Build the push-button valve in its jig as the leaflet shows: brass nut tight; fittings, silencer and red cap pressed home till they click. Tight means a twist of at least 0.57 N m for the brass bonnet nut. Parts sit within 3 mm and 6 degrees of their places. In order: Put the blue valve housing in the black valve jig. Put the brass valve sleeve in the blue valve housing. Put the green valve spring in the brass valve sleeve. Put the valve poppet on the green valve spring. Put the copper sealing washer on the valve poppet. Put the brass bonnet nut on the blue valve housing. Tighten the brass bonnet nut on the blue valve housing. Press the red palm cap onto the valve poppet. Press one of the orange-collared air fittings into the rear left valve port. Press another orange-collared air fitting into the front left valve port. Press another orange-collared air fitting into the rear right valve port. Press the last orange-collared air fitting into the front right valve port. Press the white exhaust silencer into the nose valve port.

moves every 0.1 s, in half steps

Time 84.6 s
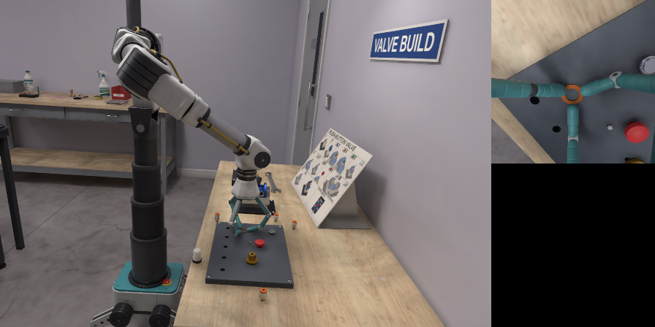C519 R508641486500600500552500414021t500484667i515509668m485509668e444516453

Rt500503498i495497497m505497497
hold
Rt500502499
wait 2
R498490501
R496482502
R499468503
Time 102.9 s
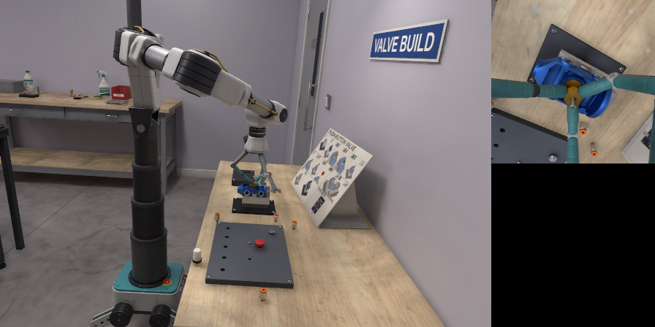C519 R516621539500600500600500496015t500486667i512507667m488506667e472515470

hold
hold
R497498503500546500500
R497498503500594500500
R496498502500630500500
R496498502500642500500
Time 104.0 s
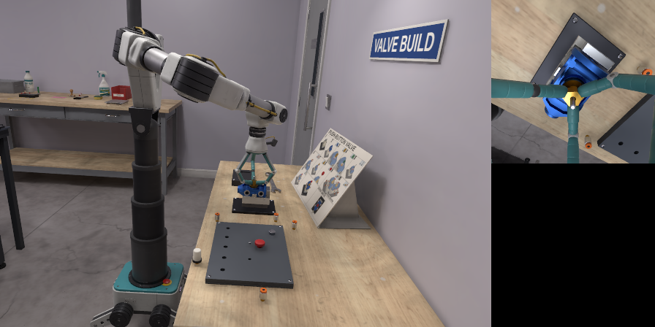C519 R516621539500600500498500400015t500486667i512506667m489507667e471519469

R498498501500650500500e491510495
R499498503499648498500
R499498503499648498500
R497498503500648500500
R496498502500650500500e491510495
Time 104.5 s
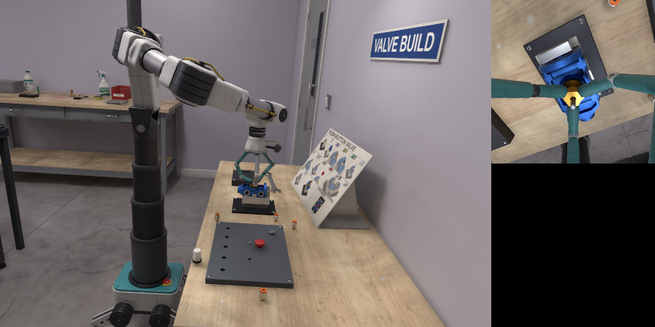C519 R516621539500600500412500453015t500486667i512506667m489507667e470522469

R496498502500650500500
R498498501500650500500
R496498502500650500500i492497495m506495496
R496498502500650500500e492512497
R498498501500648500500
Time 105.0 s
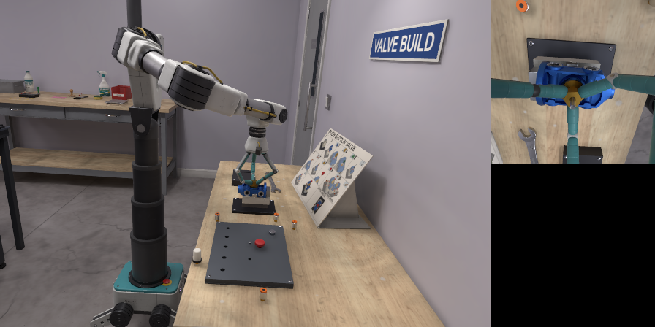C519 R516621539500600500416500554015t500486667i512507667m488506667e468524469

R496498502499648498500
R496498502499648498500
R496498502500650500500e492512497
R496498502500650500500
R496498502500642500500
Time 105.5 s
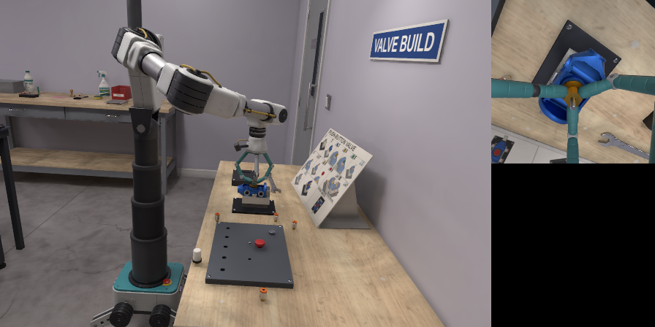C519 R516621539500600500506500600015t500486667i511507666m488507667e467527469

R496498502500602500500
R496498502500558500500
hold
hold
Ri494495497
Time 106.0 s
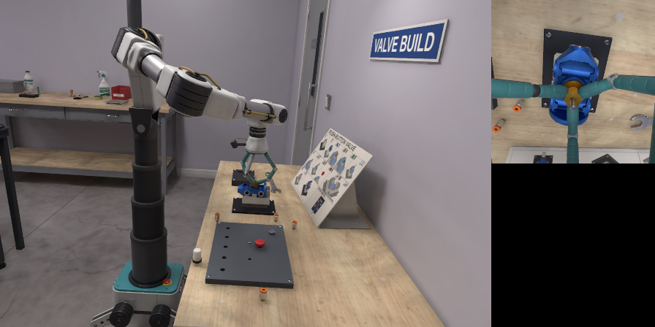C519 R516621539500600500540501592015t500487667i511507666m488507667e467528469

hold
Rt500503499i497498499m504497498
R496496502501498497500t500501500i499500500m500500501
R496494502501472497500t500499500i500501500m499500500
R497494503501426497500t500498500i501501500m499501500
R499494503500384500500t500497499i502501499m499501499e503482497
R499496503500360500500t500497500i503501499m498501499
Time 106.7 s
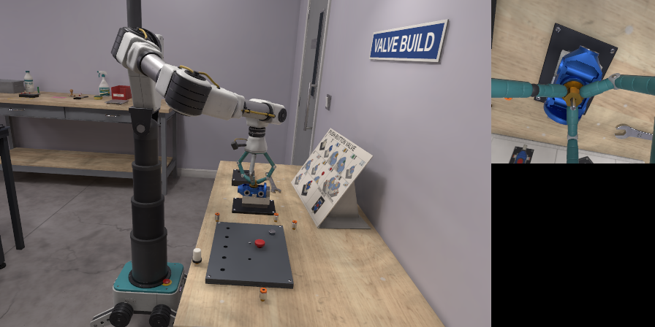C519 R516621539500600500509500600020t500484667i513509667m485508668e467527468

R499496503499352498500t500497500i503501499m497502499
R497498503499348498500i502501500
R496498502497346499500t500498500m499501500
R497498503498346501500i501500501e506482499
R499496503498346501500i501500501
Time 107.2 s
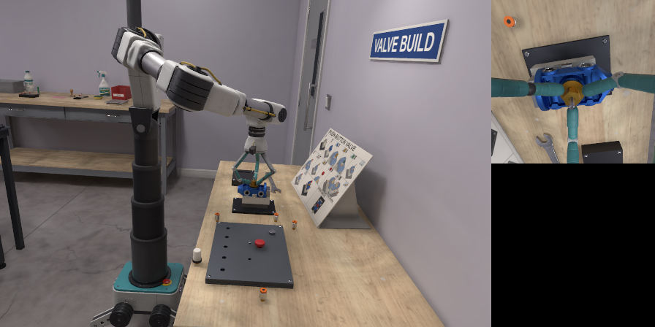C519 R516621539500600500417500555026t500481667i516510667m482510667e468524469

R499496503500348500500i501500501
R498498501499348498500
R498498501499346498500
R496498502499346498500m500500501e504482500
R499498503498346501500
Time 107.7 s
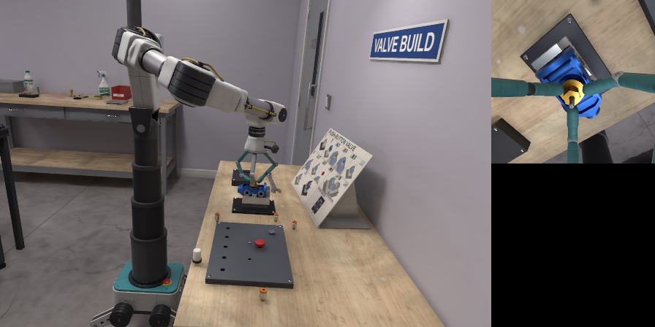C519 R516621539501600500412501452027t500480667i517510668m482510667e469521469

R499496503498346501500
R499498503498346501500
R498498501500346500500
R497498503500348500500
R497496503500348500500
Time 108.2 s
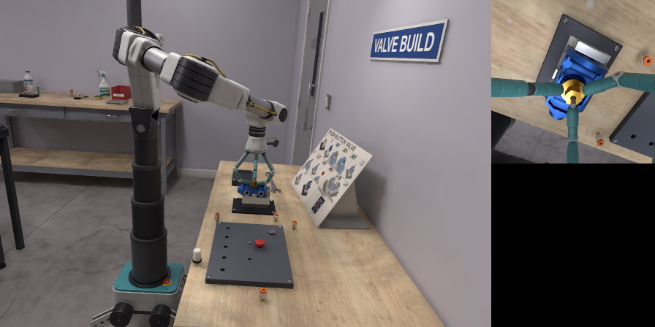C519 R516621539500600500502500400027t500480667i517510668m482510668e470519469

R497496503500346500500e502488499
R498498501500346500500
R498498501500346500500
R498500501500346500500e502486499
R499500503499346498500
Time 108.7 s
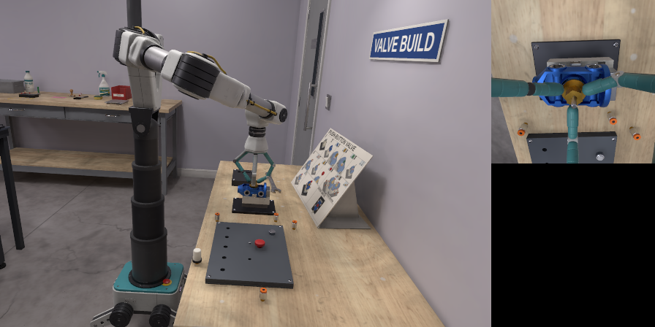C519 R516621539500600500590500456027t500480667i517510668m482510668e471517470

R499500503499372498500t500504501i496497500m505498500
R497500503497420499500
R497498503498462501500t500505500i496497500m505498500
Rt500505500i496497500m505497500
Rt500505500i500500499m500500499
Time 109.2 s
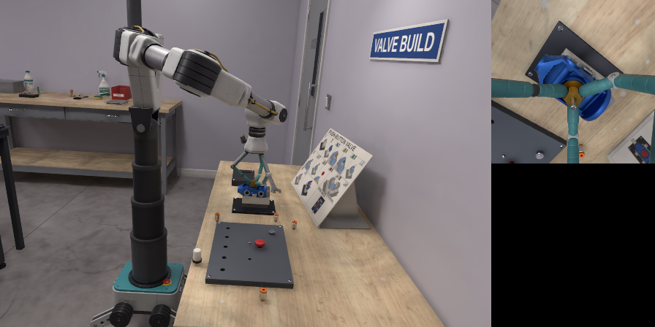C519 R516621539500600500599500512017t500486668i513507668m487507668e472515470

Rt500501499i498499499m502499498
Rt500504496i494497496m506497496
Rt500506495i490494495m510494495
R498498501t500507495i490494494m511494494
Rt500507496
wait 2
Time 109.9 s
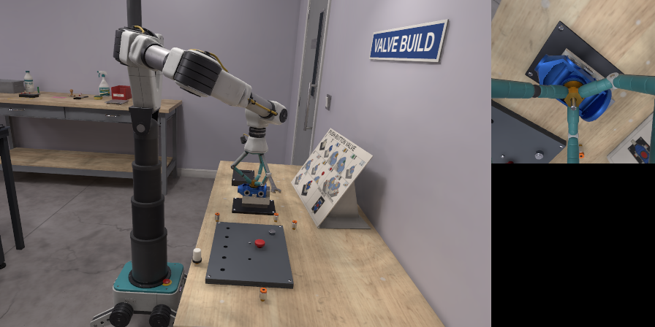C519 R516621539500600500599500512015t500487666i512507667m488507667e472515470

R498496501500548500500t500504498i494496497m507496497
R498496501502598499500
R498498501502634499500i493497497
R497498503500648500500e493508494
R497498503500652500500
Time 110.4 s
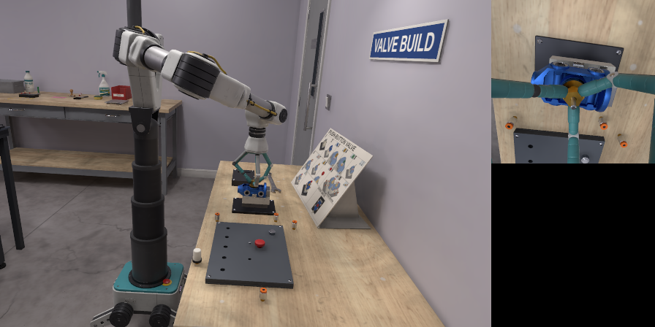C519 R516621539500600500587500451015t500487667i513506667m489507667e471517470

R497498503500654500500t500506496i491497495m507495495
R496498502502654499500t500507496i490496495m508494495
R496498502502654499500i489496494m509494494
R496498502500654500500m509494495e490510493
R496498502500654500500
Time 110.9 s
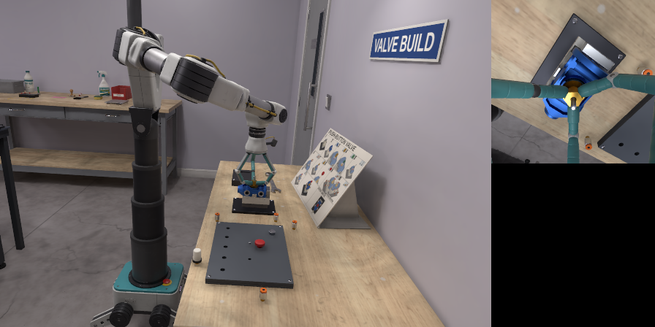C519 R516621540500600500497500400015t500487667i512506667m488507667e470520469

R496498502500654500500
R496498502500654500500
R496498502500654500500e491510495
R496498502500654500500
R496498502500654500500
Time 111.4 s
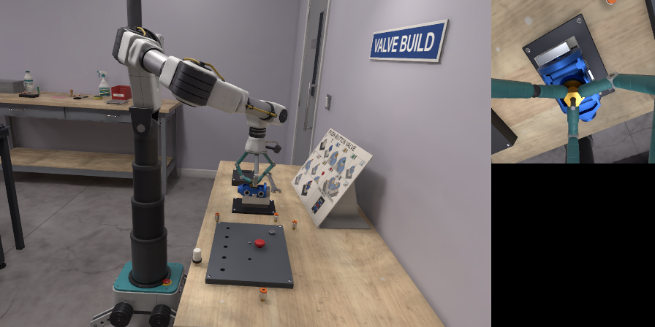C519 R517621539500600500410500456015t500487667i512506667m488507667e469522469

R496498502502654499500
R496498502501654497500e491510495
R496498502499654498500
R496498502500652500500
R497498503500652500500
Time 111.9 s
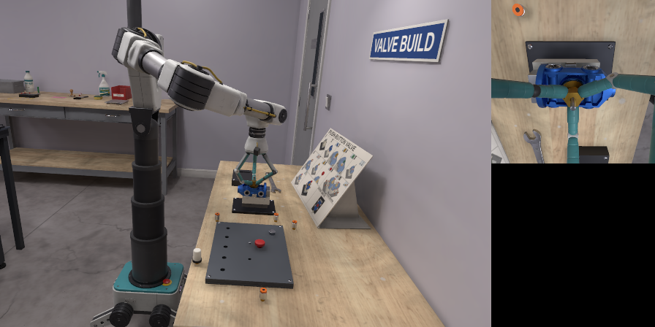C519 R517621539500600500420500560015t500487667i512506667m488507667e468524469

R497498503500654500500
R497498503500654500500e492512497
R497498503500654500500
R496498502500646500500
R496498502500606500500
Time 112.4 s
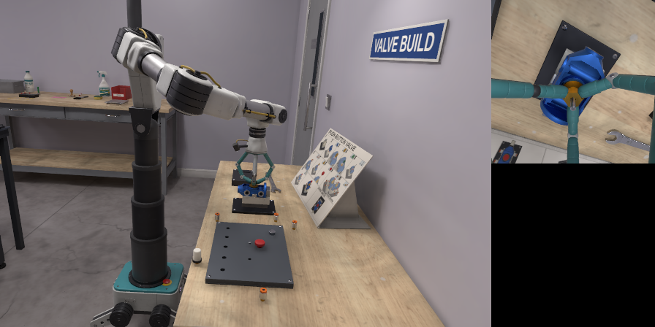C519 R516621539500600500515500599015t500487667i512507667m488507667e467528469

hold
hold
R497496503499508498500
hold
hold
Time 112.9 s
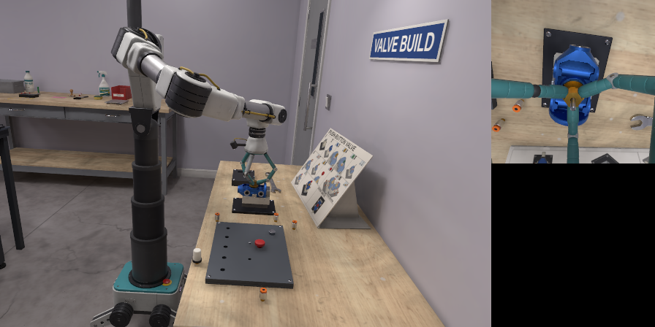C519 R516621539500600500540500592015t500487666i512507667m488507667e467529469

R497498503500500500500
R497496503t500503499i495498498m505497498
R499494503t500501500i499500500m501500500
R498492501500474500500t500499500i501500500m499500500
R498492501500428500500t500498500i502501500m499501500
R499494503500384500500t500498499m498501499e503482497
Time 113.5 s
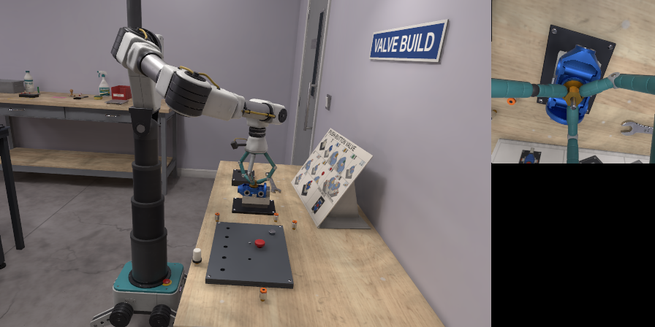C519 R516621539500600500519500598019t500485667i513508668m486508668e466528469

R499496503500360500500t500497499i502501499m498502499
R499496503500350500500t500497499i503502499m497502499
R497498503499348498500
R496498502499348498500t500499500i502501500m499501500
R496498502499346498500t500499501i501500501e504484498
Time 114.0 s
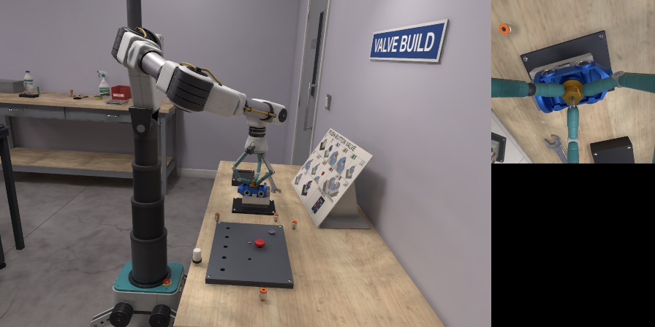C519 R516621539500600500424500565026t500481666i517510667m483510667e468525469

R498496501500346500500
R499496503500346500500t500499501
R499498503499346498500
R499498503499346498500e504484500
R496498502499346498500
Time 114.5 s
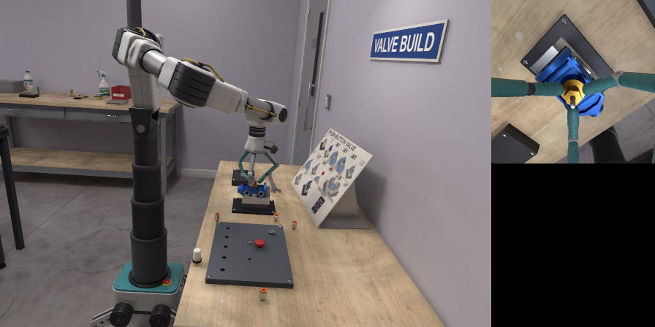C519 R516621539500600500408500461027t500480667i517510667m483510667e469522469

R496498502500348500500
R496498502500348500500
R498498501500348500500
R499496503499346498500e505486502
R499496503499346498500
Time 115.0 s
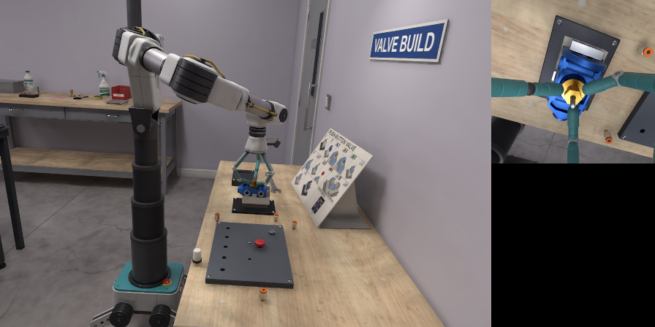C519 R516621539500600500491500400027t500480667i517510667m483510667e470520469

R499498503499346498500
R496498502500346500500
R496498502500346500500
R496498502500346500500e502486499
R499498503500346500500
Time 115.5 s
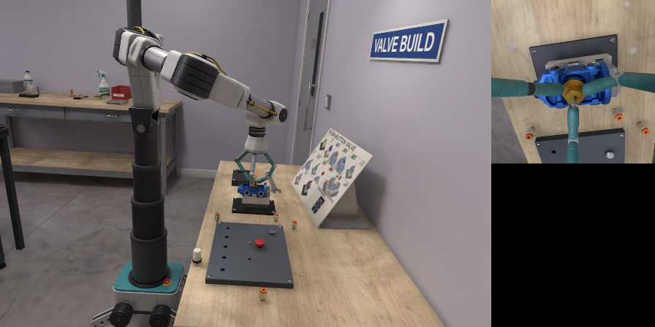C519 R516621539500600500584500446027t500480667i517510667m483510667e471517469

R499500503499348498500
R499502503499374498500t500505500i496498500m504498500
R496502502498420501500
R499498503498462501500t500505500i496498500m504498500
R499498503500486500500t500505500i496498500m504497500
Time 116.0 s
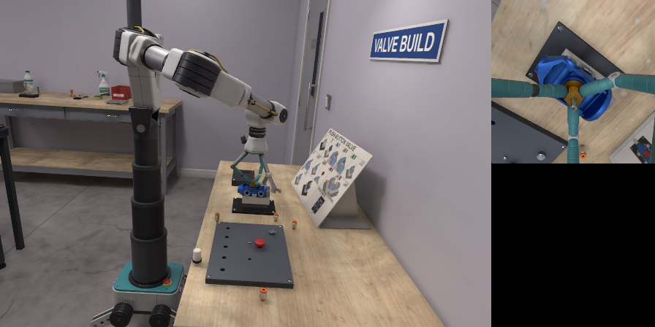C519 R516621539500600500599500511018t500486667i513508668m487508667e472516470

Rt500505500i499500500
Rt500501499i498499499m501499499
Rt500504496i495496496m505497496
R499498503t500506495i491494494m508496495
Ri492495495
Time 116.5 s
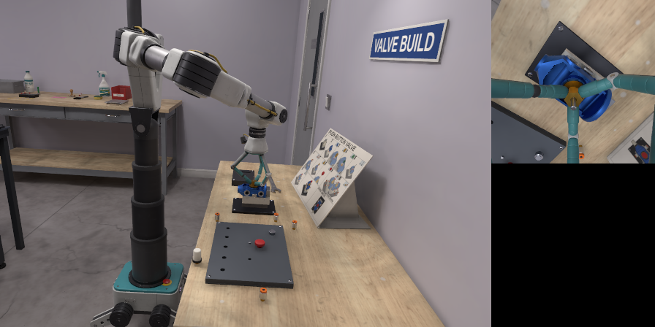C519 R516621539500600500599500512015t500487666i512507667m488507666e472516470

hold
hold
R499496503500548500500t500506497
R499496503500598500500i492495496m508496496
R496496502500634500500m508495496e494506496
R496496502500648500500t500507496i491496495
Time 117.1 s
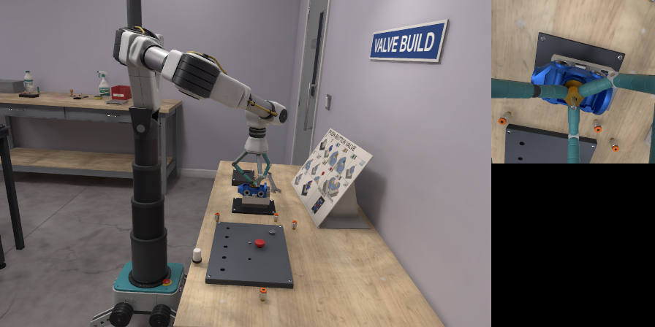C519 R517621540500600500592500461015t500487667i513506667m489508667e471517470

R496496502500652500500i490496495
R496496502500654500500
R498496501500654500500e490510493
R496498502500654500500
R498496501500654500500
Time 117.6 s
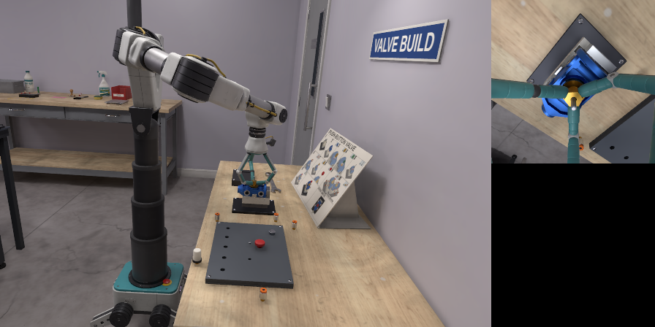C519 R516621540500600500508500400015t500487666i513507667m488507667e471519469

R496498502500654500500
R496498502500654500500e491512495
R496498502500654500500
R496496502500654500500
R496496502502654499500e491508495
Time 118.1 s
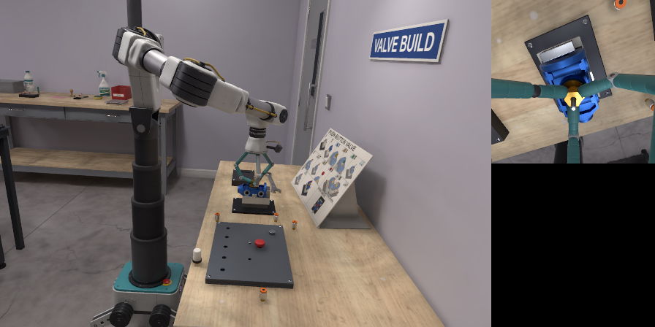C519 R517621539500600500415500447015t500487667i512506667m488507667e470522469

R496496502502654499500
R496496502500654500500
R496496502500654500500
R496498502500654500500
R496496502500654500500e493512499
